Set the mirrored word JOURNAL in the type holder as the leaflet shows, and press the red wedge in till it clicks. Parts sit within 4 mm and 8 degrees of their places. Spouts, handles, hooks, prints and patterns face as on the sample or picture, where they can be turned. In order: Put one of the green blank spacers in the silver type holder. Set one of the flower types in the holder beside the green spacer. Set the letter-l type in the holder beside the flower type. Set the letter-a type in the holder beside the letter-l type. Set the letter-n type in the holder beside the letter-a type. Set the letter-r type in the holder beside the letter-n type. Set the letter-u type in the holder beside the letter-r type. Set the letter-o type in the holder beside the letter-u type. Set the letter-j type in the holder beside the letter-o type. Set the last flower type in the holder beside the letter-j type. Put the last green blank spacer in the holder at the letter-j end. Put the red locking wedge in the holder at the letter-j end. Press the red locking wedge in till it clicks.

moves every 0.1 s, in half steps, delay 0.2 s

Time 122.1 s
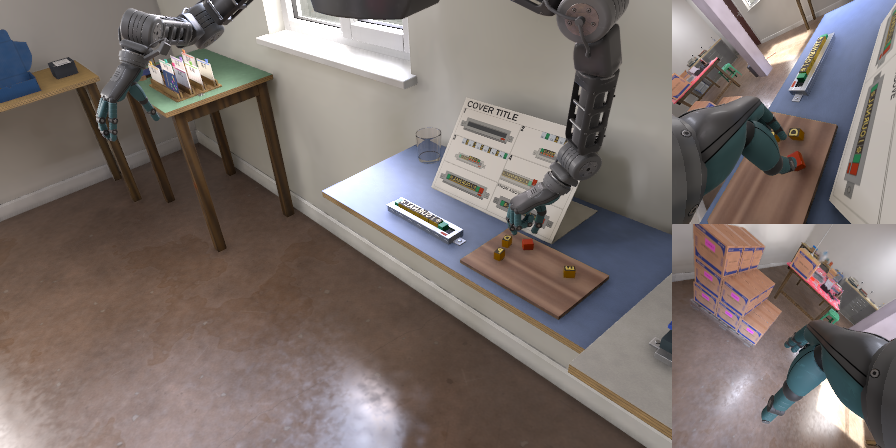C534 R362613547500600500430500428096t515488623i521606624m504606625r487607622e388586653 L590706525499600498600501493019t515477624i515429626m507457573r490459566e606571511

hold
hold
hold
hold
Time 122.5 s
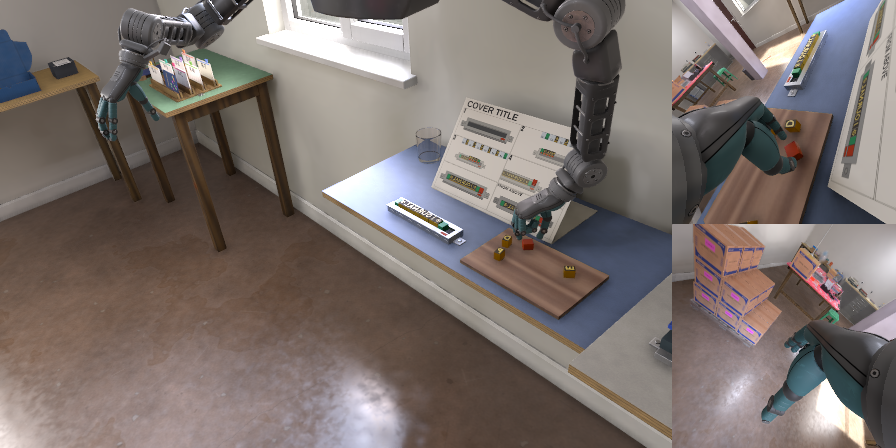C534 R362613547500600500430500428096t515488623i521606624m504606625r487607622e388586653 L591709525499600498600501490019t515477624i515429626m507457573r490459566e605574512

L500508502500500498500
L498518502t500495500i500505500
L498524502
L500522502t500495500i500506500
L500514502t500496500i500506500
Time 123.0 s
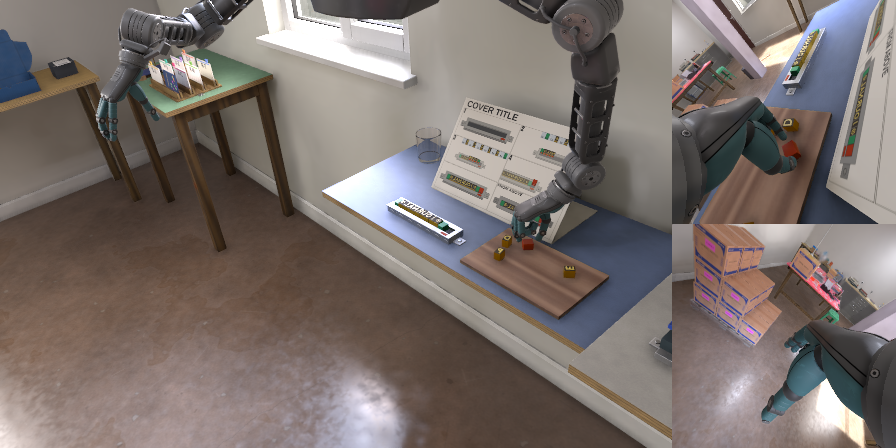C534 R362613547500600500430500428096t515488623i521606624m504606625r487607622e388586653 L591712525500600498600500490016t515475624i515431626m507457574r490459566e605576512

Lt500496500i500506500
L500500500500500498500t500498499i500503499
Lt501493498i501508497m500500499r500500498
Lt501487496i502513495m500500497r500500497
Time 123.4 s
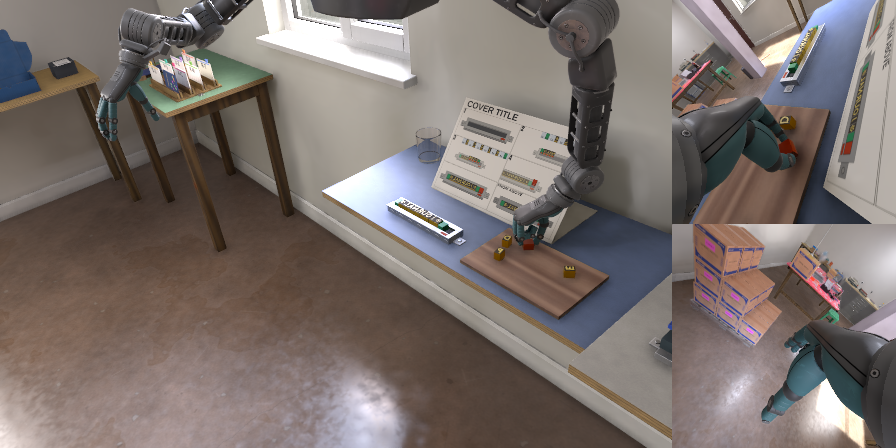C534 R362613547500600500430500428096t515488623i521606624m504606625r487607622e388586653 L591714525500600498600500491011t515472625i515435626m507457574r490459566e604579513

Lt501485496i502513496
Li502513496m500500497r500500497
Lm500500497r500500497
Lm500500497
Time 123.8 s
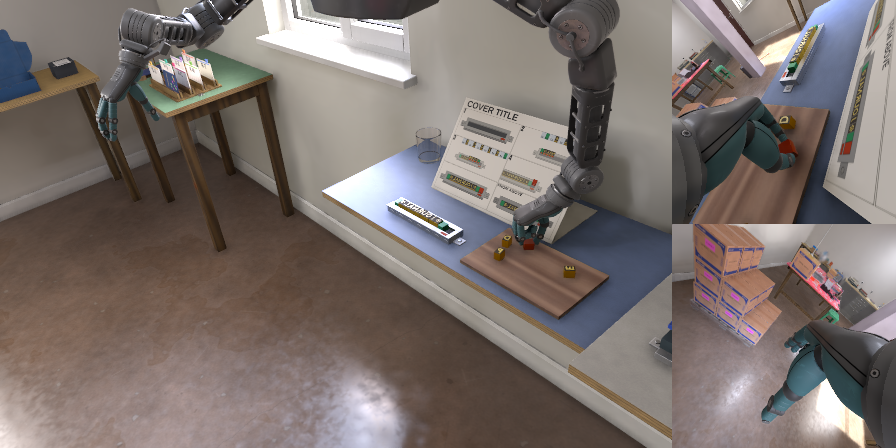C534 R362613547500600500430500428096t515488623i521606624m504606625r487607622e388586653 L591714525501600498600499491009t515471624i515437625m507457571r490459563e604578513

Lm500500497r500500497
L500498500
L500488500m500500497r500499497
L500472500500498500500
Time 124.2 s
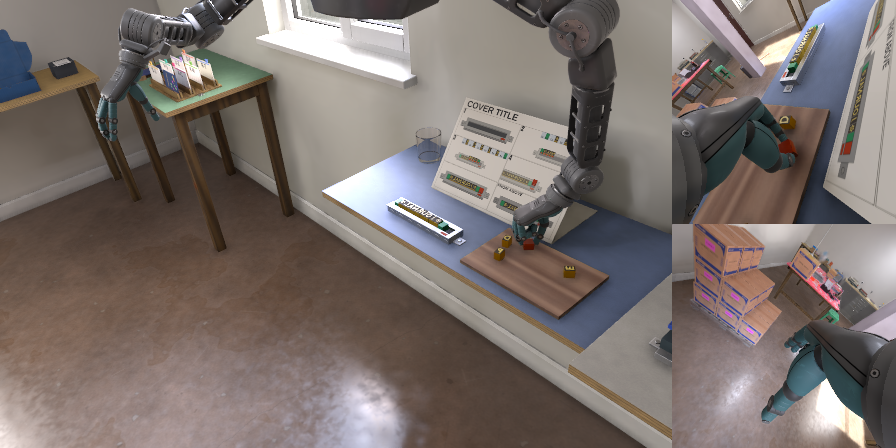C534 R362613547500600500430500428096t515488623i521606624m504606625r487607622e388586653 L591714525501600498600499491009t515471624i515437625m507457567r490459559e604578513

L493450503500496500500
L478436510500490498500t502486496m500499498r500499498
L442454526501474494500
L408480544501458492500
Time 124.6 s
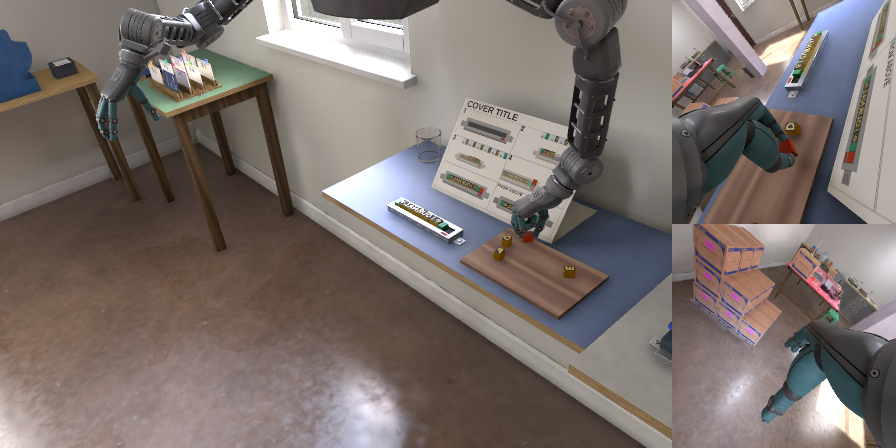C534 R362613547500600500430500428096t515488623i521606624m504606625r487607622e388586653 L589705526502600498600498494009t515471624i515437625m507456565r490458557e606569510

L389498559502452490500
L389500559502450488500e515530537
L388500556502448488500e517542550
L392500557504448489500
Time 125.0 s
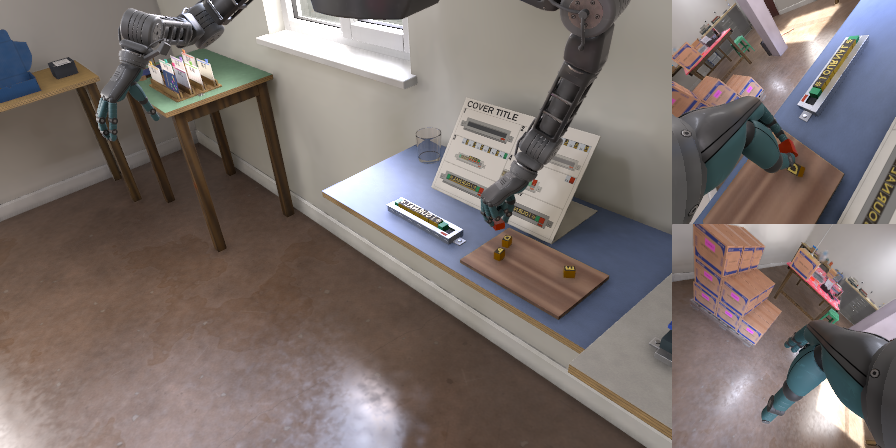C534 R362613547500600500430500428096t515488623i521606624m504606625r487607622e388586653 L567702537508600501596492527010t515471624i515437625m507456564r490458556e608570513

L404506547504456491500
L424514539505464493500
L453522524503478496500
L478526510500490498500
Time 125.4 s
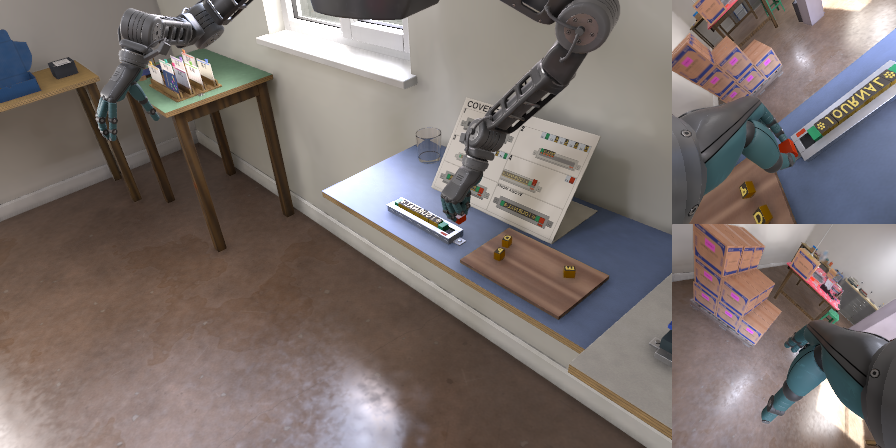C534 R362613547500600500430500428096t515488623i521606624m504606625r487607622e388586653 L548704548513599509581484556010t515471624i515437625m507456564r490458556e608582523

L498520502
hold
hold
hold
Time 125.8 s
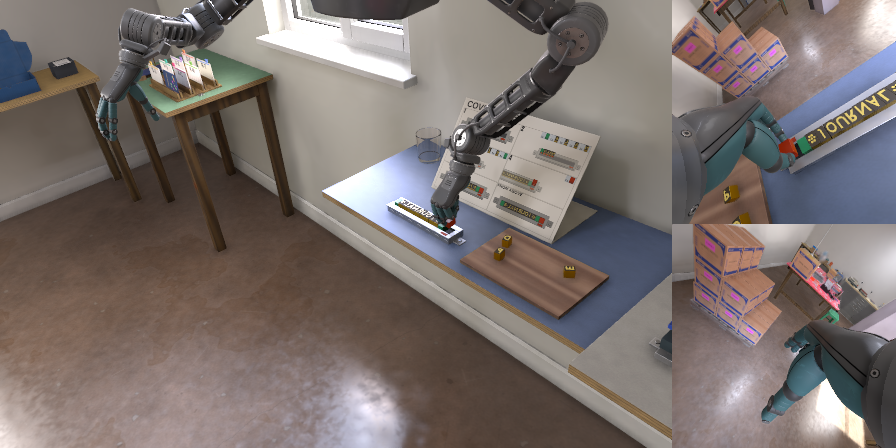C534 R362613547500600500430500428096t515488623i521606624m504606625r487607622e388586653 L545708550514599509579483560010t515471624i515437625m507456564r490458556e607587526

hold
L500506502500502500500
L500510502500504500500
L498514502
L500514500
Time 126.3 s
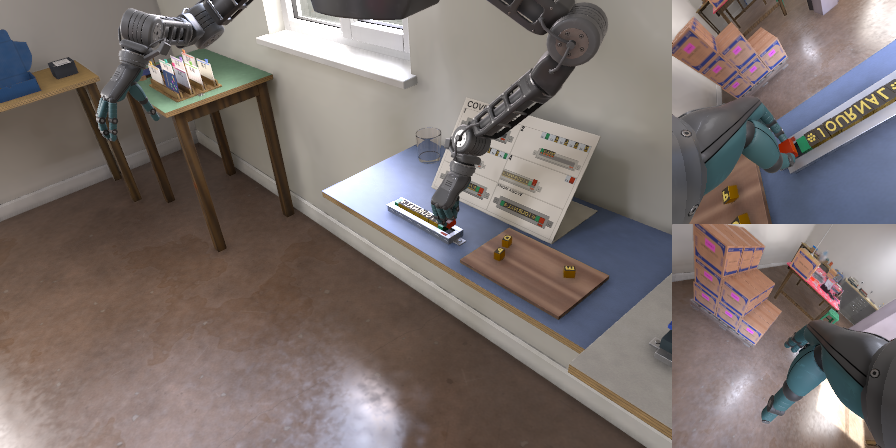C534 R362613547500600500430500428096t515488623i521606624m504606625r487607622e388586653 L545709550514599509579483558010t515471624i515437625m507456564r490458556e606588526

L498512502
L498510502
L498510500
L498508498
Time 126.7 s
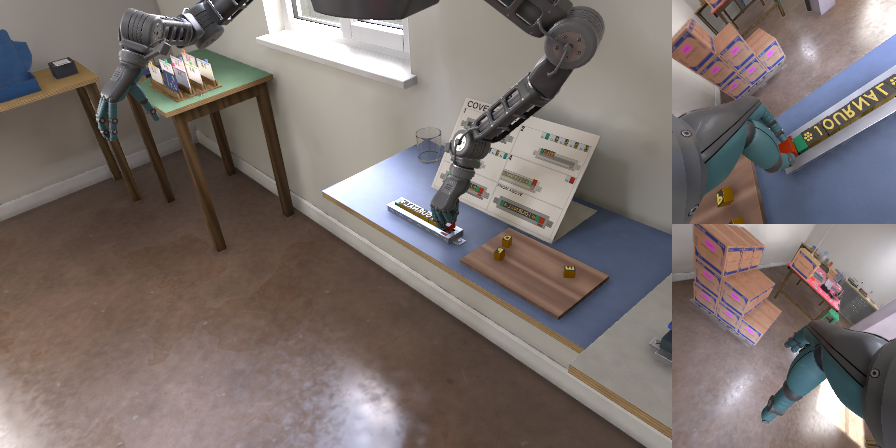C534 R362613547500600500430500428096t515488623i521606624m504606625r487607622e388586653 L545711550514599509580483558010t515471624i515437625m507456564r490458556e606589528

L496504497498500502500
L496504497495500503500
L502506500492500511500
L506506503486500518500
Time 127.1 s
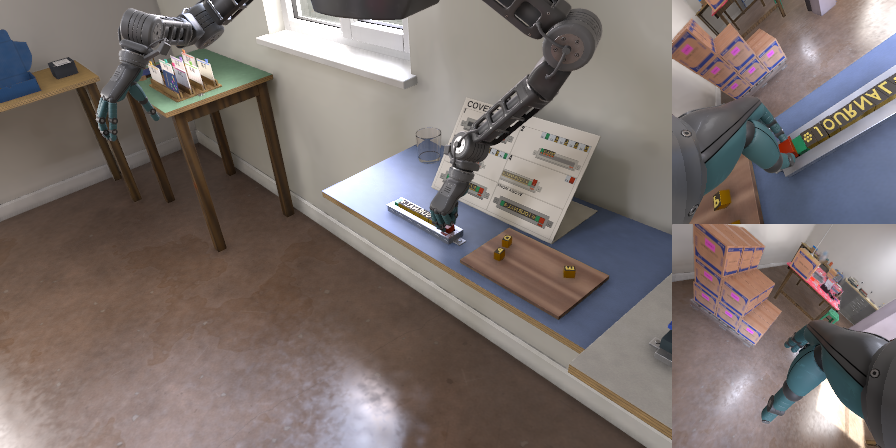C534 R362613547500600500430500428096t515488623i521606624m504606625r487607622e388586653 L544713550513599508580485558010t515471624i515437625m507456564r490458556e605590529

L505504505486500518500
L505504505491500515500t500486496m500499499r500499500
hold
L502500502497500504500
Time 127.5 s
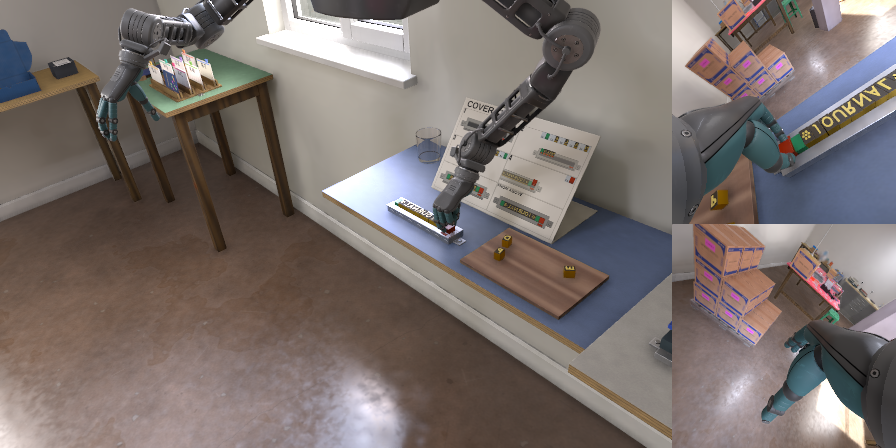C534 R362613547500600500430500428096t515488623i521606624m504606625r487607622e388586653 L545714550501600500581499559010t515471624i515437625m507455563r490457556e607592533

L500500500
L500500500500500500500
hold
hold
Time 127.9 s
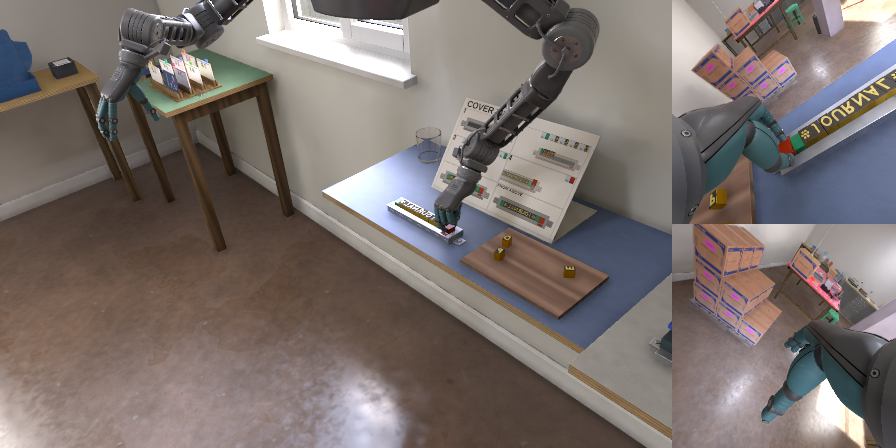C534 R362613547500600500430500428096t515488623i521606624m504606625r487607622e388586653 L545714550500600499581501559010t514471624i515437625m507455563r490457556e607592534

Lt501493498i501507498
Lt500501500i500501500
Lt500502500i500498500
Lt500504500i500496500
Li500496500
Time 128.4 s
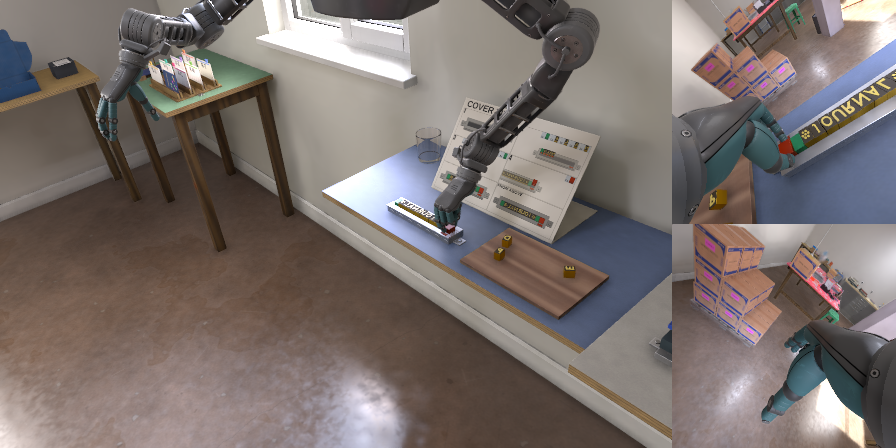C534 R362613547500600500430500428096t515488623i521606624m504606625r487607622e388586653 L545714550500600499581501559012t514472624i515436625m507455563r490457556e607592534

hold
Li500498500m500501505r500502504
Li500498500m500502507r500501505
L500498500m499501508r500501505
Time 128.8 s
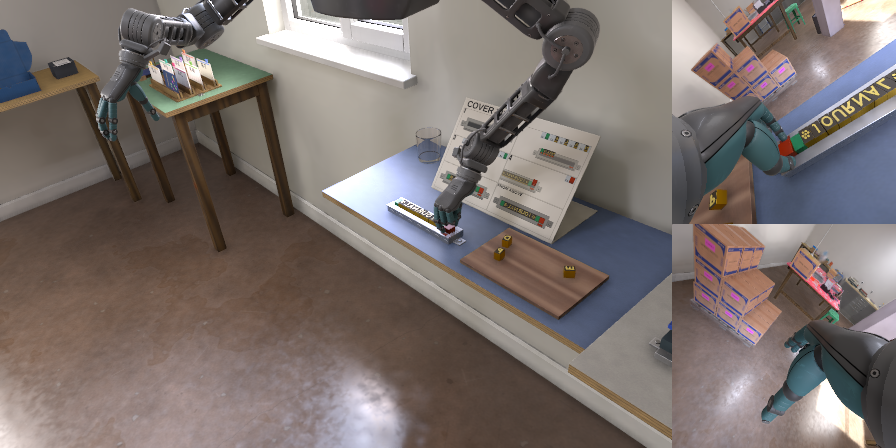C534 R362613547500600500430500428096t515488623i521606624m504606625r487607622e388586653 L545714550500600499581501559017t514476624i515432625m507455563r490457556e607592534

L500490500t501501500m499500506r500501506
L502482500m500500502
L502478500500498498500m500500502r500501504
L502482500t500496500i500505500m500500503
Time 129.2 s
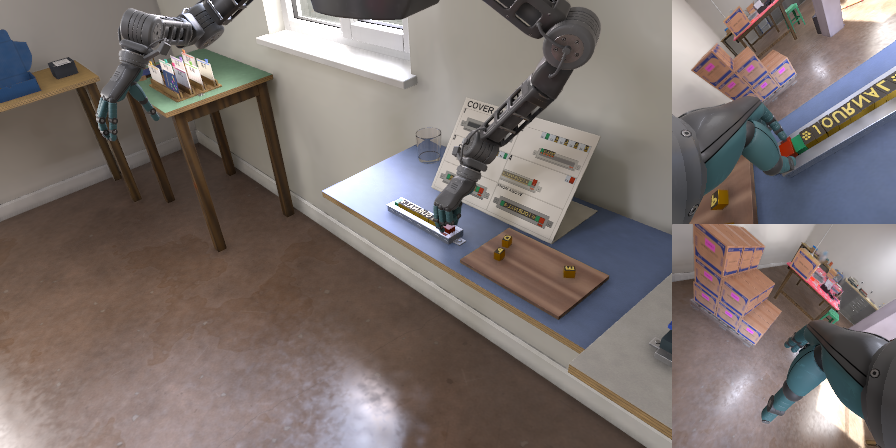C534 R362613547500600500430500428096t515488623i521606624m504606625r487607622e388586653 L545712550500600499581501559018t515476624i515430625m506456572r490459564e607590533

L502488500
Li500505500
L500500500t500497500i500505500
Lt500497500i500505500
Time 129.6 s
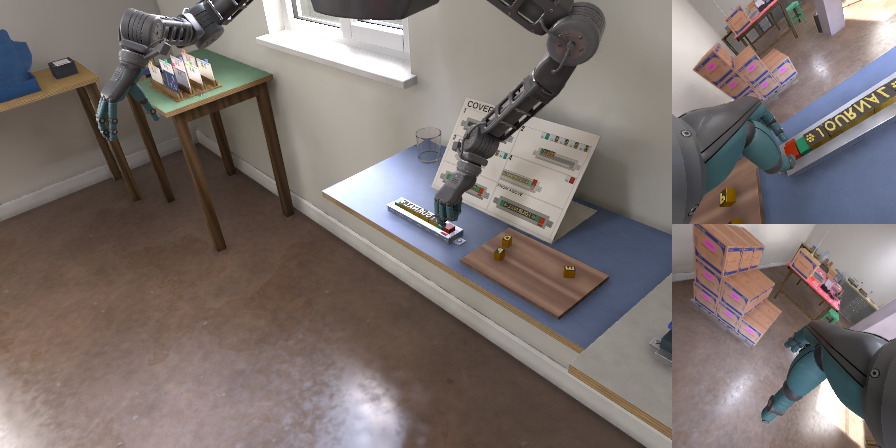C534 R362613547500600500430500428096t515488623i521606624m504606625r487607622e388586653 L545709550501600499580500559013t515473624i515434625m506456574r490459566e608589532

L500504500i500505500
L500504500t500497500i501505500
Lt500497500i501505500
L500504500t500497500i501505500
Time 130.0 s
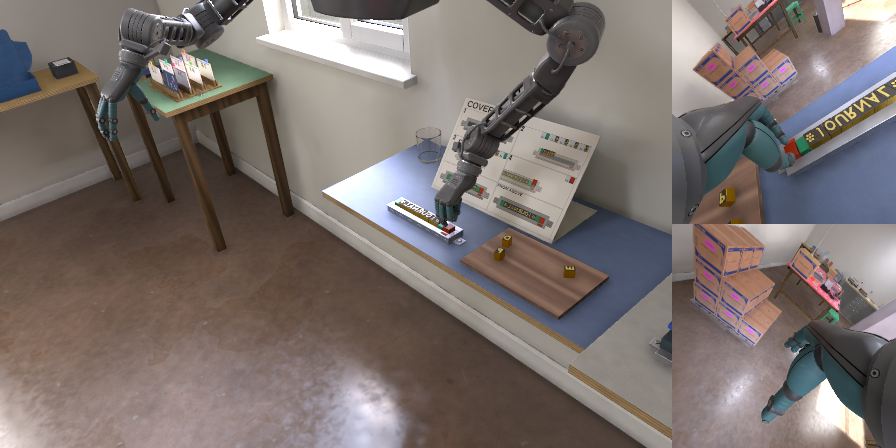C534 R362613547500600500430500428096t515488623i521606624m504606625r487607622e388586653 L545710550501600499580500559007t515470624i516440626m506456574r490459566e608589532

L500506500t500497500i500505500
L500506500t500496500i500505500
L500508500i500505499
L500512500t500496500
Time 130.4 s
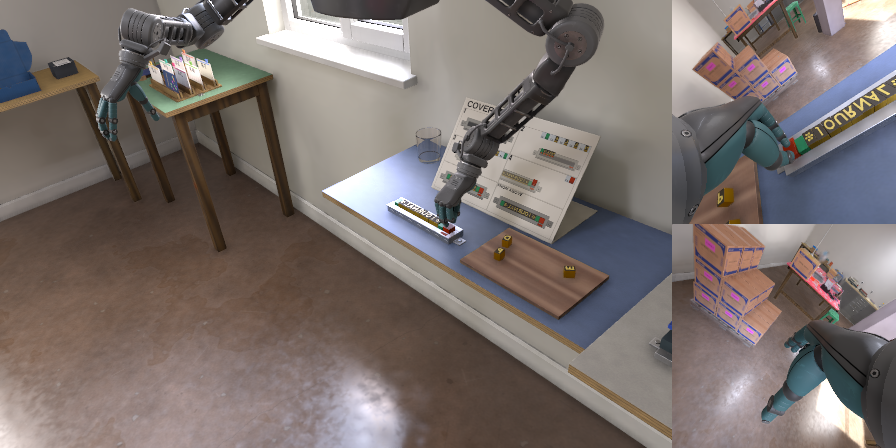C534 R362613547500600500430500428096t515488623i521606624m504606625r487607622e388586653 L545711550501600499580500559000t515466624i516446626m506456574r490459566e608590532

L502518502t499496500
L506520503i500501500
L506524503t499495500
L506526501t500494500
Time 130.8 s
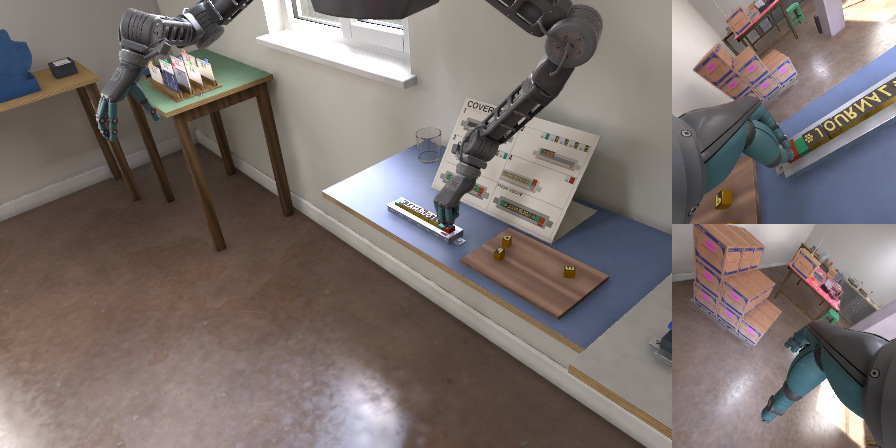C534 R362613547500600500430500428096t515488623i521606624m504606625r487607622e388586653 L545711550500600499580501559000t515464625i517448625m506456575r490459566e607590533

hold
Lt500496499i501504499
Lt501490497i502511497m500500498r500500499
Lt501485494i503516494m500500497r500500497
Lt501483494i503517494m500500497
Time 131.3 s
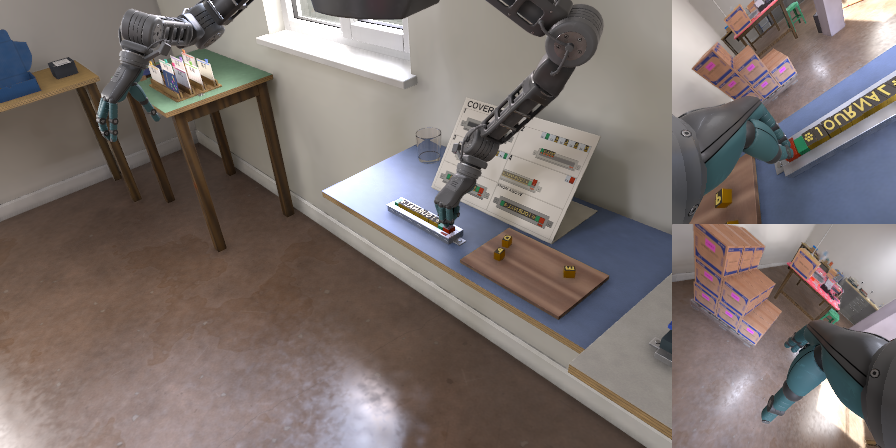C534 R362614547500600500430500428096t515488623i521606624m504606625r487607622e389586653 L545711550500600499580500559000t515461625i516447626m506456575r490459566e608590533

Lm500500497r500500497
Lm500500497r500500497
Lm500500497
L496520497t501489496i499512495
